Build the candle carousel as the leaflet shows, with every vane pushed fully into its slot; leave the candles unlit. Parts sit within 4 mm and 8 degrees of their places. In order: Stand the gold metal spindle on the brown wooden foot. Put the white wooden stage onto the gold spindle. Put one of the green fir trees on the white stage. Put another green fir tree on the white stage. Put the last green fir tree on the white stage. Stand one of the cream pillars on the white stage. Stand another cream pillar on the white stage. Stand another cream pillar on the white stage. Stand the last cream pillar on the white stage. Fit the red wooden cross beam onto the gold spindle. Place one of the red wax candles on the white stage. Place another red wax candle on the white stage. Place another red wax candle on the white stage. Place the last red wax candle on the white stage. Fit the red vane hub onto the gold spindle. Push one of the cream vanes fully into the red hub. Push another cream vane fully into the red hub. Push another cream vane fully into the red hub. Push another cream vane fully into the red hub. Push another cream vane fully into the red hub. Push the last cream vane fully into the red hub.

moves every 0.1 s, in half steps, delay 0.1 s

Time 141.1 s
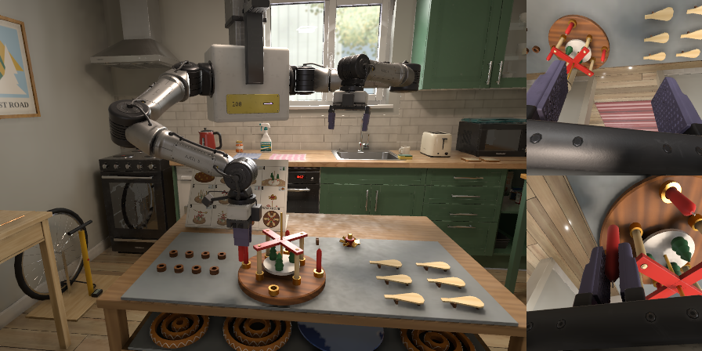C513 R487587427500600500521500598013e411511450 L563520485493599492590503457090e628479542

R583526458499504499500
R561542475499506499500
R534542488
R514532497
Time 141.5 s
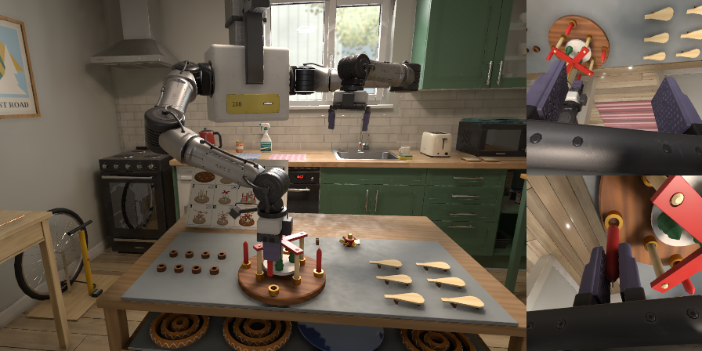C513 R504593419500600501524499597013e433515450 L563520485493599492590503457090e628479542

R500528500
R499524499
R500514500
hold
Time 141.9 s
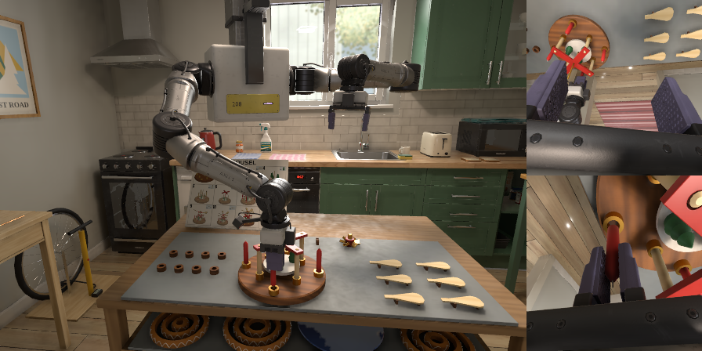C513 R505598419501600500524500597013e437519452 L563520485493599492590503457090e629479542

hold
hold
R499502499
R499504499501500501500
R500508500
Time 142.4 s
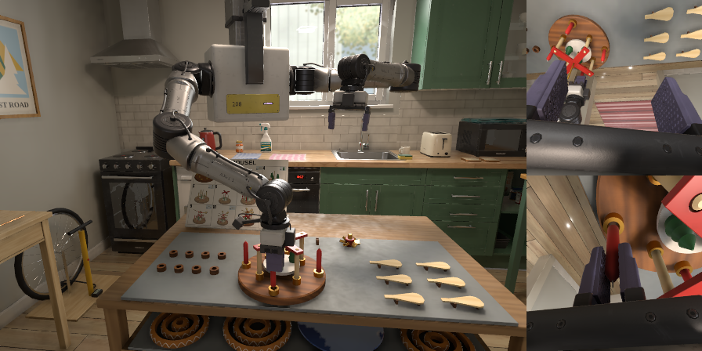C513 R504599419500600500524500597013e437519452 L563520485492599492590503457090e629479542

R501510499500500503500
R500510500
R500510500
R500510500
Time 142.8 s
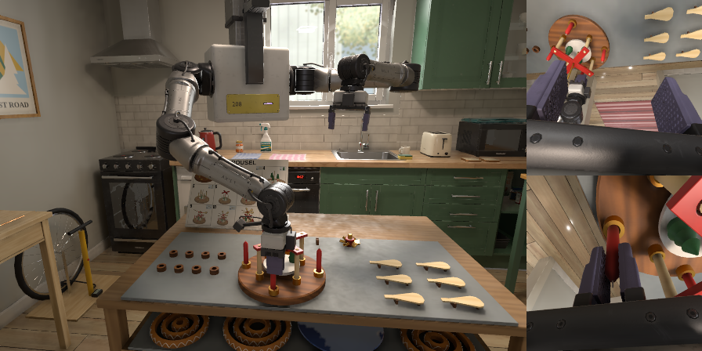C513 R505601419499600500524500597013e439520453 L563520485493599492590503457090e628479542

R497512500
R497510500
R497510500
R497510500
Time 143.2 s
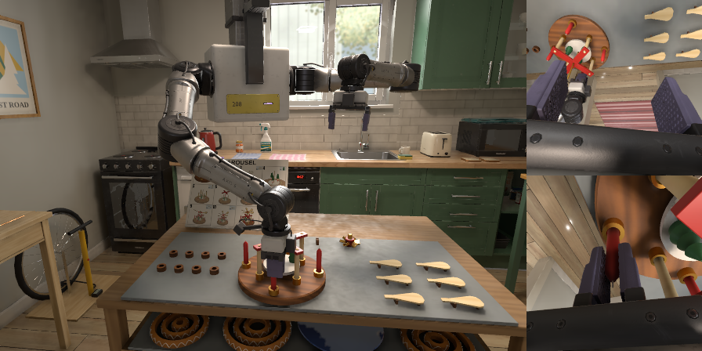C513 R505603419499600500524500597013e440521454 L563520485493599492590503457090e629479542

R497508500
hold
hold
R500500500500500500500
hold
hold
hold
R500500500500500500515
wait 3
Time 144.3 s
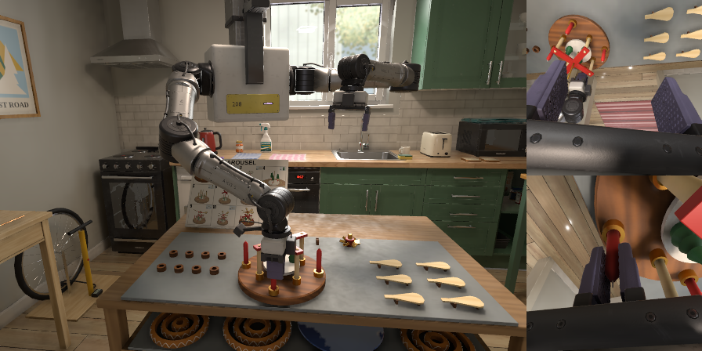C513 R505604419500600501524500597013e440522454 L563520485492599492590503457090e629479542

hold
hold
hold
hold
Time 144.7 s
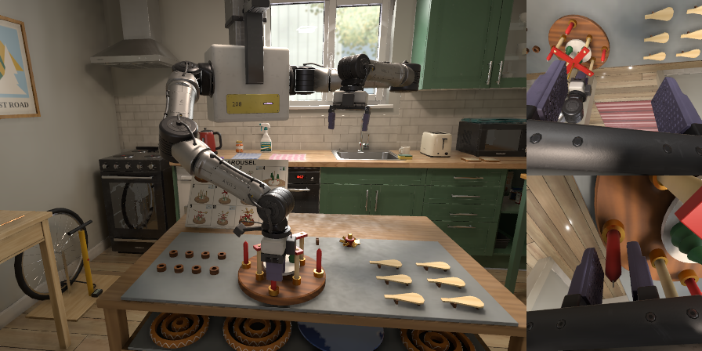C513 R505604419500600501524500597028e440522454 L563520485492599492590503457090e629479542

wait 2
R500480500 L503522503500502500460
R497456500 L506550506501506499460
R487430502500504500500 L507582510503508497460
R477414506500506500500 L510606513501510496500
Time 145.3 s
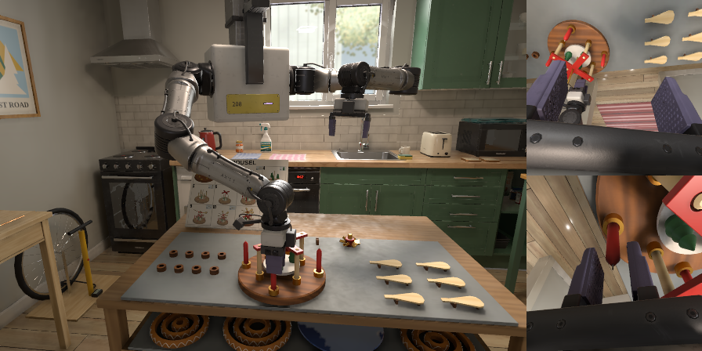C513 R504597419499600501524500597028e438520453 L564527486493599493589503455090e629481542

R455404515500512500500e422448477 L513620515501514496460
R431400525500518500500e401444481 L516626518504516496461
R411406528501518501500 L516628518504514496500
R403414531501514501500 L516628518501514496500e493546507
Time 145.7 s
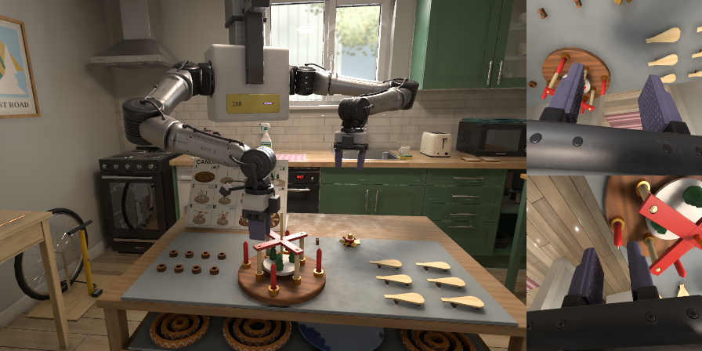C513 R493576423500600499534501594028e421509448 L567554489496600496584502446054e628492545

R399420532501514501500 L516626518501514496500
R397424531501514499500 L514624517504514496500
R394426531501512499500 L514624517503514497500
R391428531501512501500 L514622514501512496500
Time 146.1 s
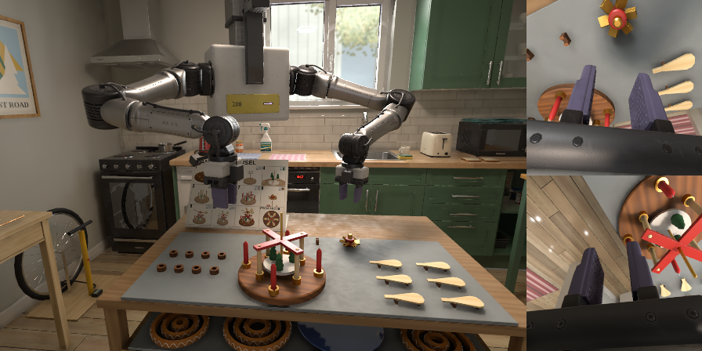C513 R471558430500600499543500590028e396499451 L570583493498600499577501437038e626503546

R391430531501512501500 L511602511503508497500e480540489
R391430531503512500500 L509580508501506499500e483532489
R391430531503512500500 L504558504e487526493
R390432532500512500500 L500542503
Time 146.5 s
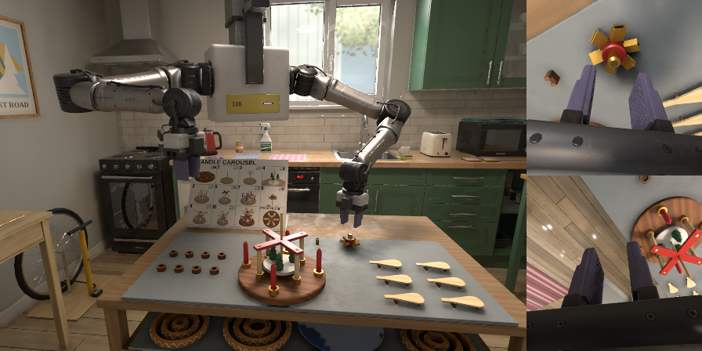C513 R447543437500600500551500586028e373490462 L573604495500600500573500432038e622513544

R390432532500514500500 L500522500
R390434532501514501500
R393438532501514501500
R400446531501516499500
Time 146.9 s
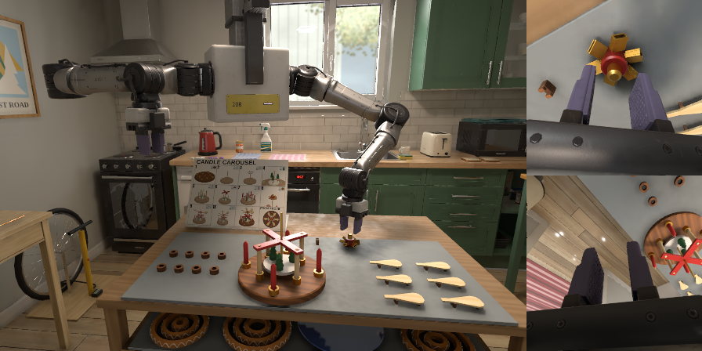C513 R423528444500600499560501580028e353481481 L573608495500600500573500432038e620516544

R422460525501514499500
R449474517500510500500
R476488507
R493496501
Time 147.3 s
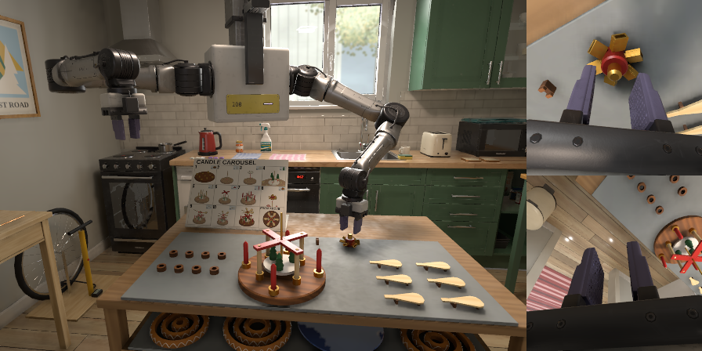C513 R408520449501600499567500574028e343477498 L573608495500600500573500432038e620516544

hold
R500500500
L500504500
L500516500
L499528499
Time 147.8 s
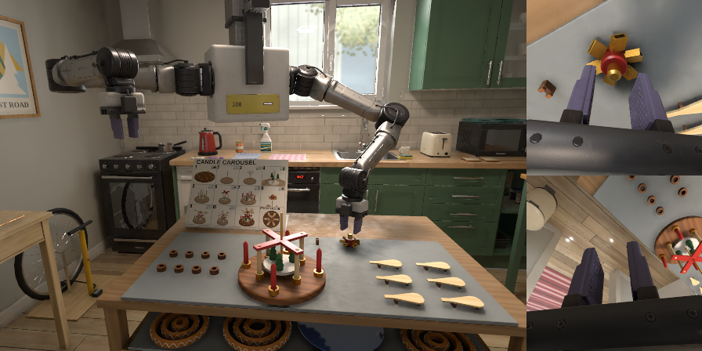C513 R408520449500600500567500574028e343476499 L573608495500600500574500432038e620516543

L499528499
L500520500
L501510501
hold
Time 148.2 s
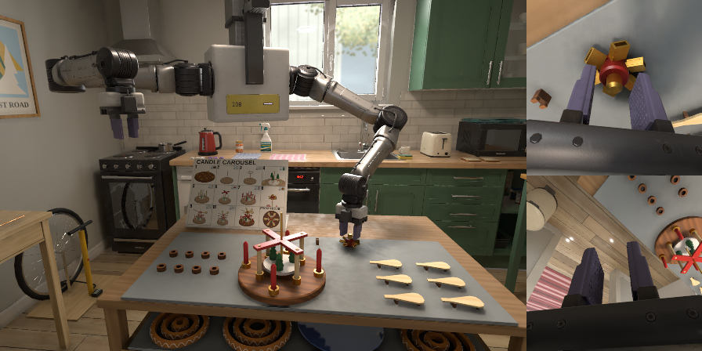C513 R408520449500600500567500574028e343476499 L572614495500600500573500432038e618519543

hold
L500500500500500500470
hold
hold
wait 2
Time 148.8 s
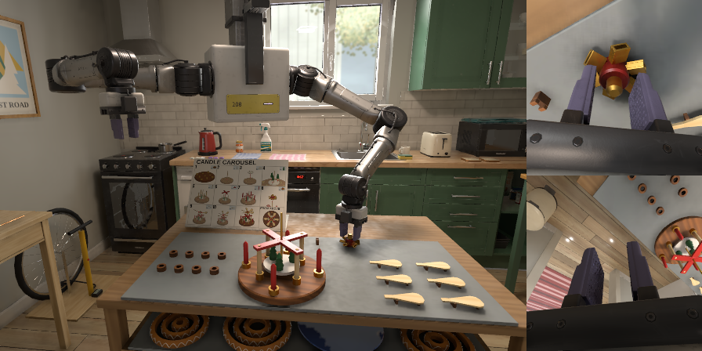C513 R408520449500600500567500574028e343476499 L573614495500600500573500432033e618519543

hold
hold
hold
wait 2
L500488500
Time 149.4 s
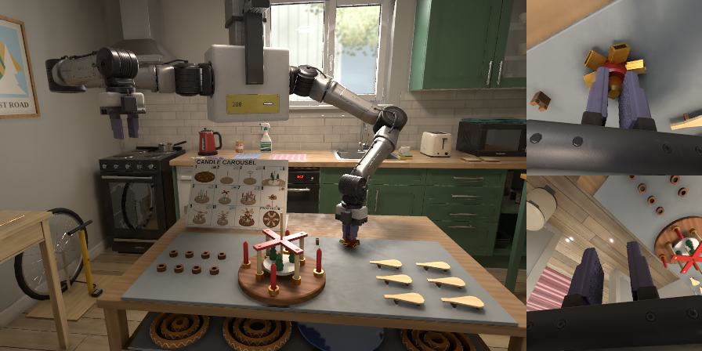C513 R408520449500600500567500574028e343476499 L573614495500600500573500432015e618519543

L499472499
L496450493
L489430483
L473414468500502500500e505464474
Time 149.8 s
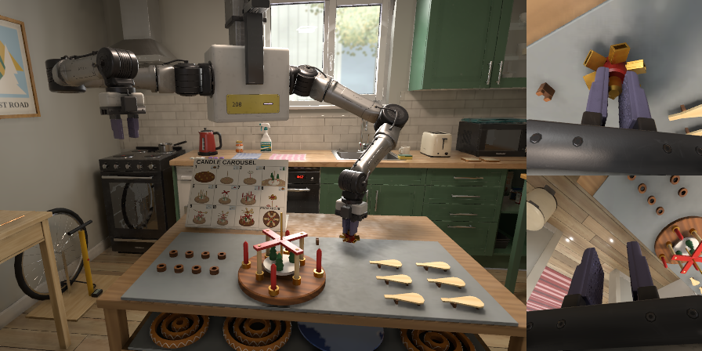C513 R408520449500600500567500574028e343476499 L572608495500600500573500432015e620516543

L457406452
L444406440
L434412436
L424424434500502500500
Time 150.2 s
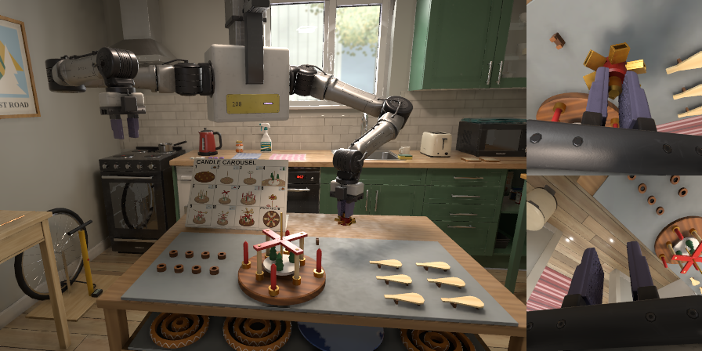C513 R408520449500600500567500574028e343476499 L563588485500600500573500432015e619509535

L417432433e452482414
L413440432
L409444430
L405450432
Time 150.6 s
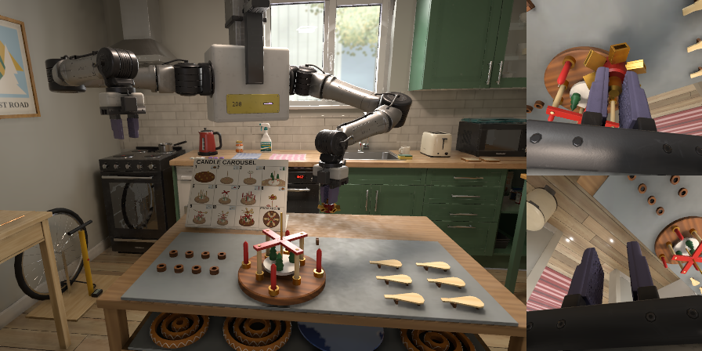C513 R408520449500600500567500574028e343476499 L546572471500600500572500431015e609506517

L403452430
L405454429
L407456432e409480430
L417468441e417482444
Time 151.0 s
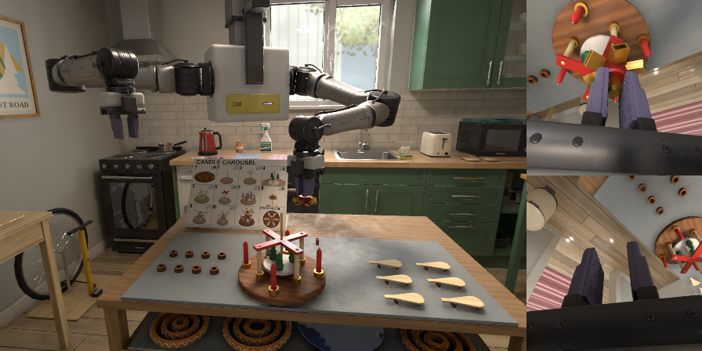C513 R408520449500600500567500574028e343476499 L524562455500600500572500431015e592504500

L433480451e429488458
L460504472
L486520489
L499528499
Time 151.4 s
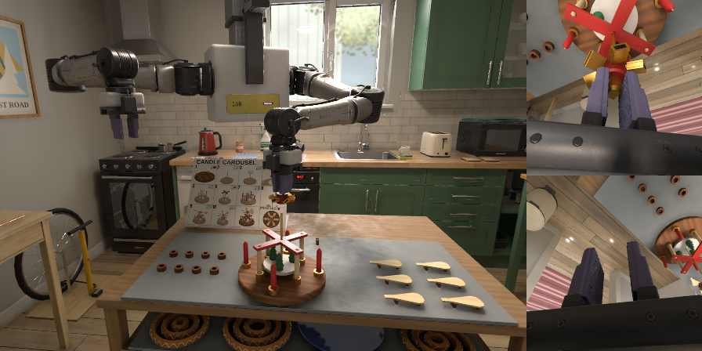C513 R408520449500600500567500574028e343476499 L510558445500600500572500431015e577501491

L501524501
L501514501
hold
L500500500
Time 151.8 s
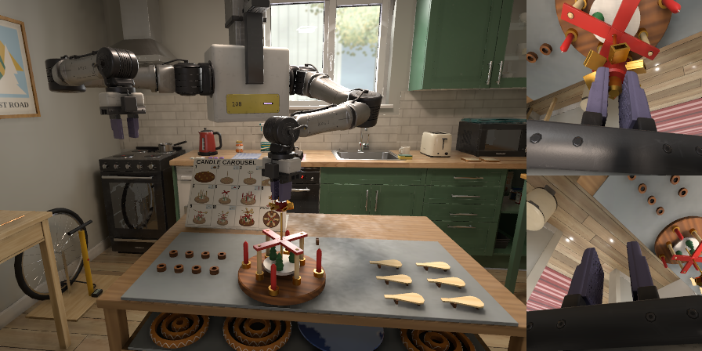C513 R408520449500600500567500574028e343476499 L510562445500600500572500431015e576504491

hold
hold
L500504500501502499500
L501510501
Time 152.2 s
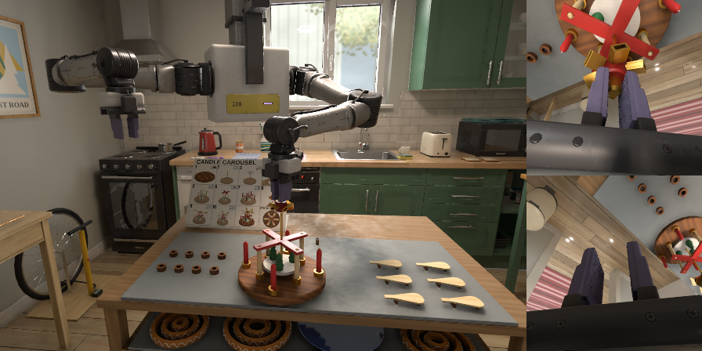C513 R408520449500600500567500574028e343476499 L510563445500600500572500431015e576504491

L501512501
L503510500
L501510499
L499510499
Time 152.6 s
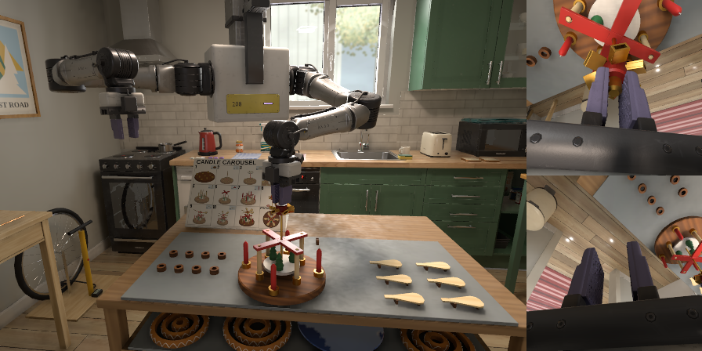C513 R408520449500600500567500574028e343476499 L510565445501600500572500430015e575505492

L499510501
L500512500
L500512500
L499510499
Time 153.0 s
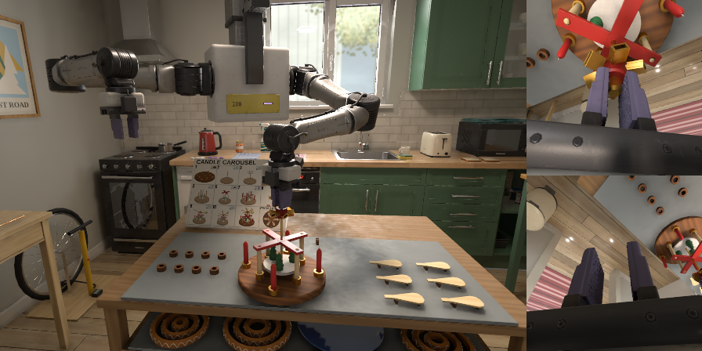C513 R408520449500600500567500574028e343476499 L510568445501600500572500430015e575506492

L499510499
L500510500
hold
hold
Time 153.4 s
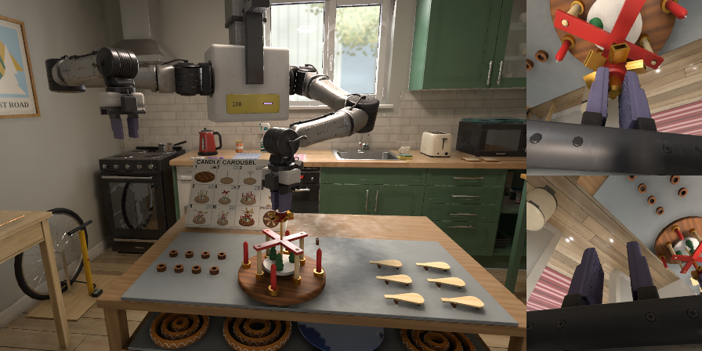C513 R408520449500600500567500574028e343476499 L510570445501600500572500430015e574508492

L500502500500500500515
hold
hold
hold
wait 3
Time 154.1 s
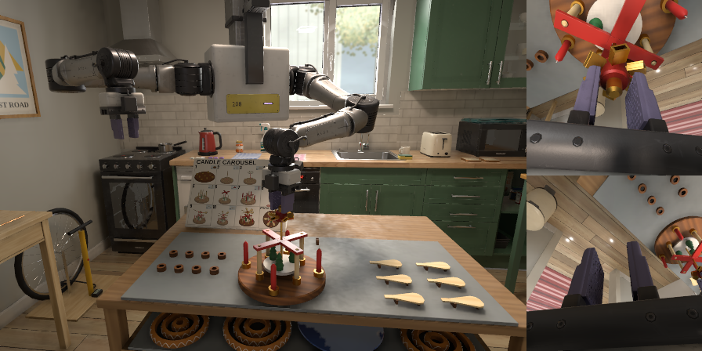C513 R408520449500600500567500574028e343476499 L510570445501600500572500430030e574508492

hold
L500478500
L504456501501504501532
L528446503500524506500
L558456509500542508500
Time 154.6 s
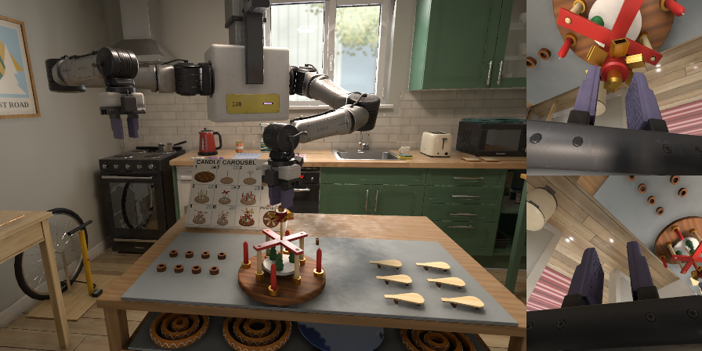C513 R408520449500600500567500574028e343476499 L510565445500600500571500429030e575506492

L591490519500544508500e582482539
L611524524500540508500e590496554
L616544527499534507500e584510563
L615552529499530507500e576516569
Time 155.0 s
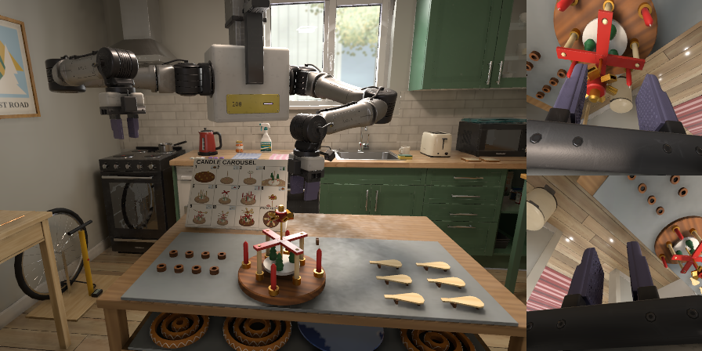C513 R408520449501600500567500574028e343476499 L528562448494600501545504411058e592502500

L613556527499528504500e566514567
L615558526499526504500e557512564
L611562521497526506500e547514560
L608566519497526506500e537516556
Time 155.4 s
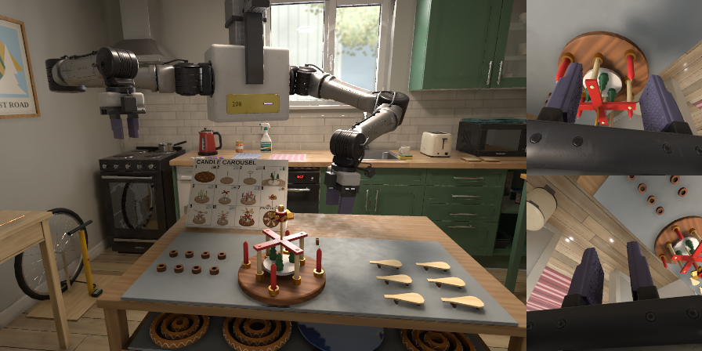C513 R408520449501600500567500574028e343476499 L554574454490599501525504403062e607505514

L603572514497526506500e523524545
L602578510497524506500e512526534
L596586505496524504500
L589588500496526504500
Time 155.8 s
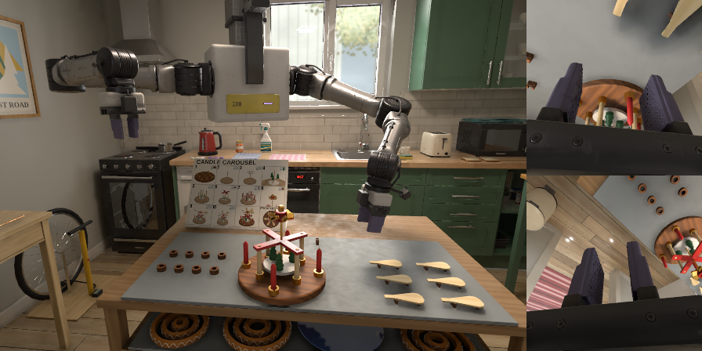C513 R408520449500600500567500574028e343476499 L577590457485599502505503400062e613510524

L571578499497522503500
L549562498497516503500
L525550497
L510542498
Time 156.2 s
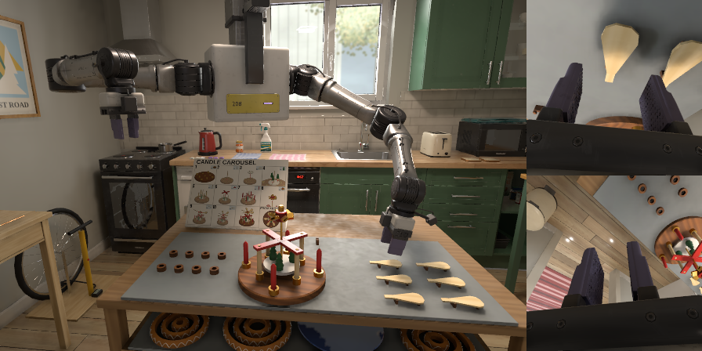C513 R408520449500600500567500574028e343476499 L593607457482598503489501401062e609519525

L501524499499500499500
L499506499
hold
L500500500
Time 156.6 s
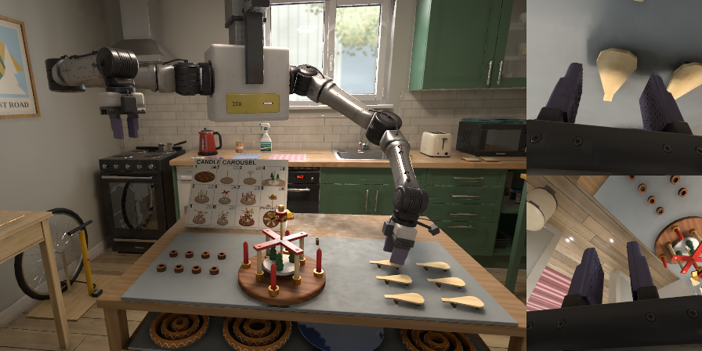C513 R408520449500600500567500574028e343476499 L594613457482598502488500401062e606522524

L499502499
L499516499
L499528499
L497528500
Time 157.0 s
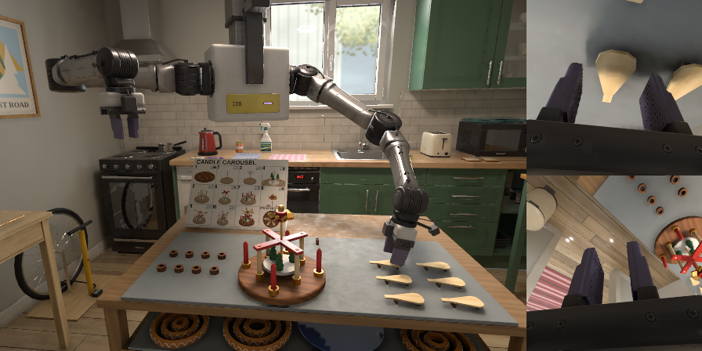C513 R408520449500600500567500574028e343476499 L594614457483598502488500401062e605523524

L500522500
L503512500501500499500
hold
hold
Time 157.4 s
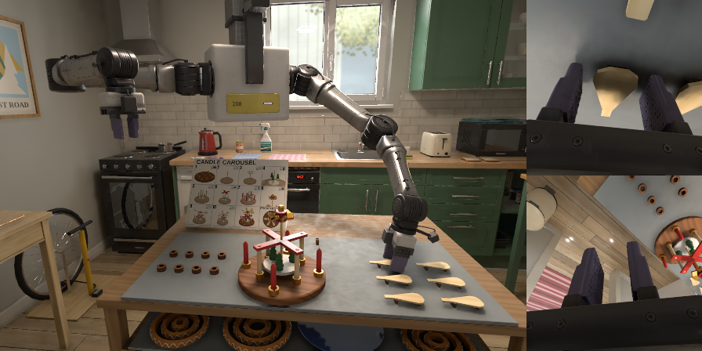C513 R408520449500600500567500574028e343476499 L594619457483598502488500401062e601526522

L500500500500500500469
hold
hold
hold
hold
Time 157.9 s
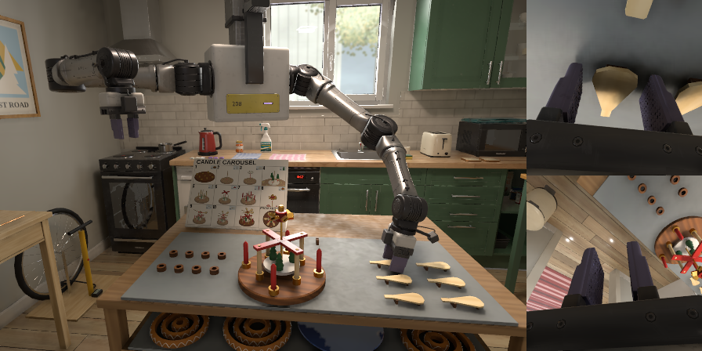C513 R408520449500600500567500574028e343476499 L594619457483598502488500401059e601526522

hold
hold
hold
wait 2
L500486500
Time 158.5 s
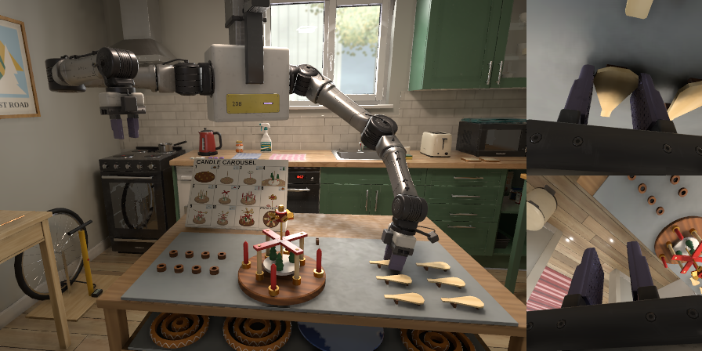C513 R408520449500600500567500574028e343476499 L594619457483598502488500401041e601526522

L499470501
L494452503501494501500e535466512
L483438506501482504500e543458517
L462428513504458507500
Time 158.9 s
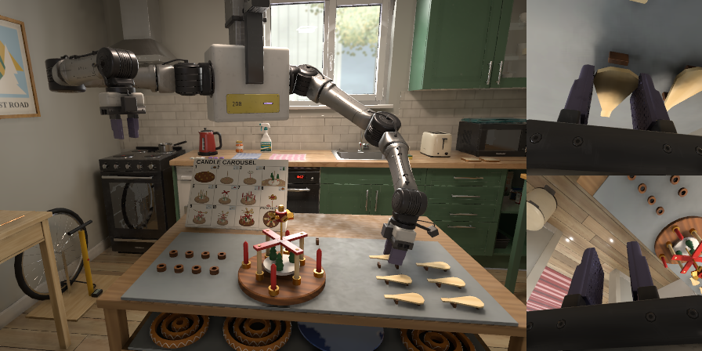C513 R408520449500600500567500574028e343476499 L593613457483598502490501400041e606522524

L441426520509438511500
L421428526511432511500
L406428528513430513500
L393436527514432514500e514482511
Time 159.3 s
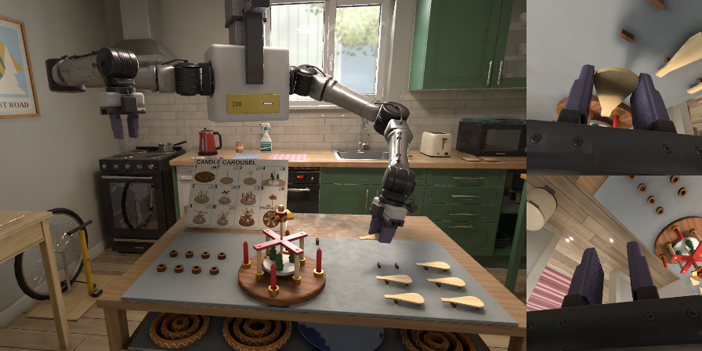C513 R408520449501600500567500574028e343476499 L581597462477597499530506405041e615514531

L386446525514434514500e504490499
L379456524514436514500
L374460525516438515500
L374462525517442514500
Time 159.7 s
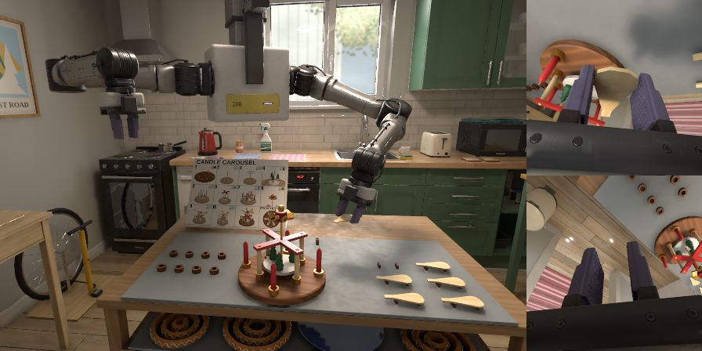C513 R408520449500600500567500574028e343476499 L557585467469595495571520433041e616512532

L376464524517444514500
L376466524519442515500
L377468522521438518500e457536469
L381468518521440518500
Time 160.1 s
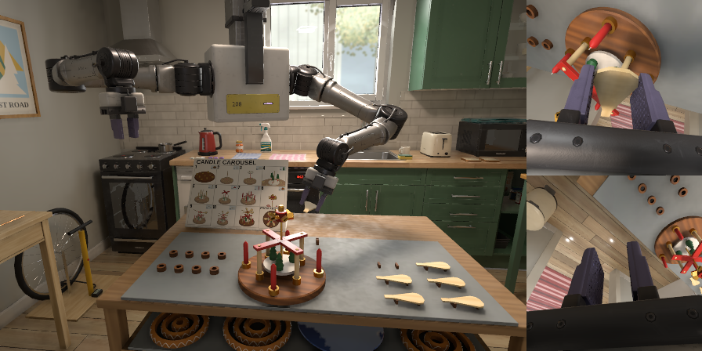C513 R408520449500600500567500574028e343476499 L529577473462592492590535473041e610518526

L390470515523442517500
L408478505521448515500
L432486492517458514500
L463494483511472508500
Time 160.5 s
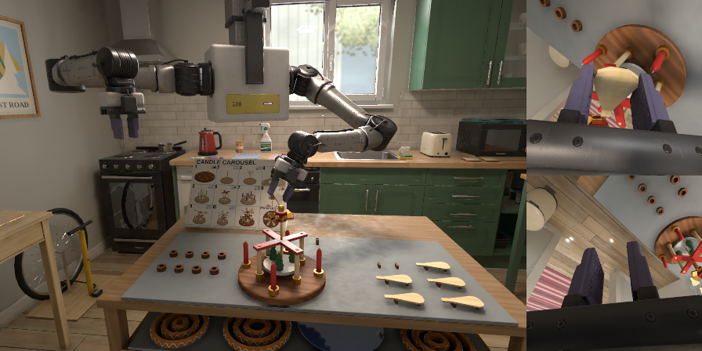C513 R408520449500600500567500574028e343476499 L506571476455589489586546519041e598527520

L490500479506484506500
L503504477
L507506479
L504502487
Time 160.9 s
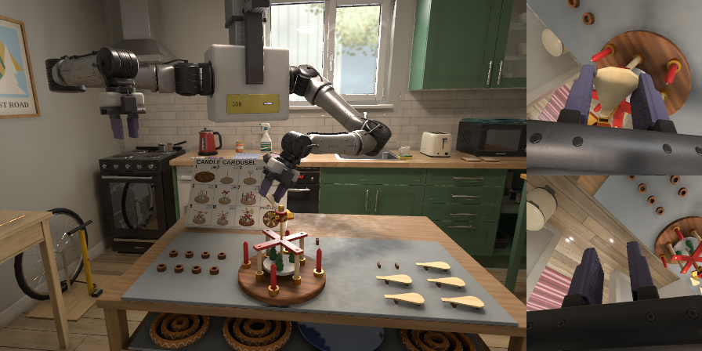C513 R408520449500600500567500574028e343476499 L501570472452587487580549534041e594530518

hold
hold
L501502496501498499500
L503504491
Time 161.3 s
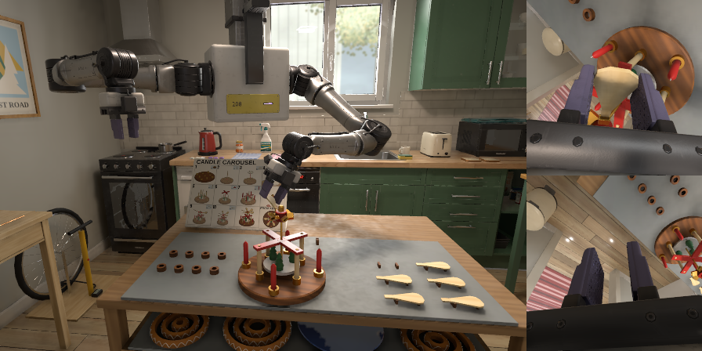C513 R408520449500600500567500574028e343476499 L502571470452587487580549534041e594530518

L501502493500498500500
L503502494
L503502494
L503502491
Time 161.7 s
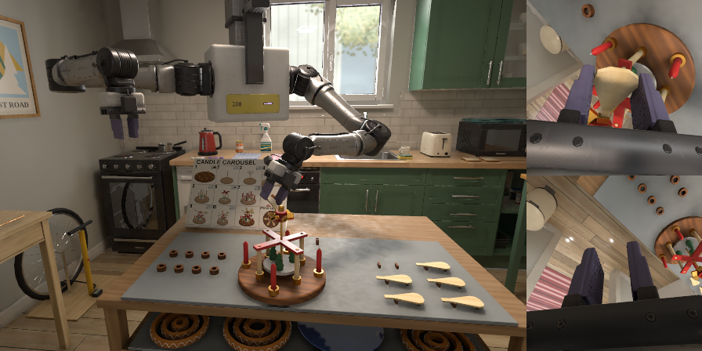C513 R408520449500600500567500574028e343476499 L502571468453587487580549535041e593530518

L501502490
L503502489
L504500487
L504500487
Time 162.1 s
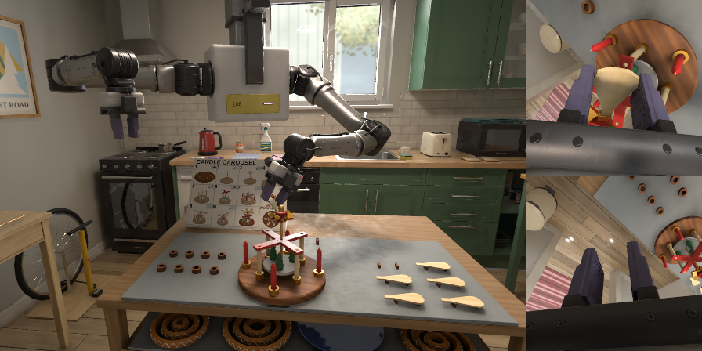C513 R408520449500600500567500574028e343476499 L503572466453587487580549535041e593530517

L504502487
L504502487
L504502487500498500500e499492493
L503502489
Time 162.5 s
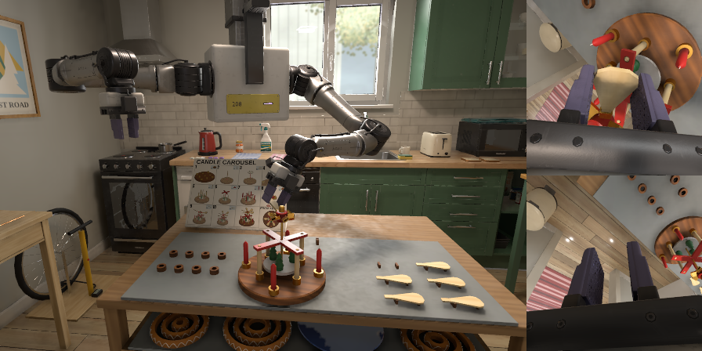C513 R408520449500600500567500574028e343476499 L504572463453587486580549535041e593529516

L501500496
L499502504
L497502509
L497502509
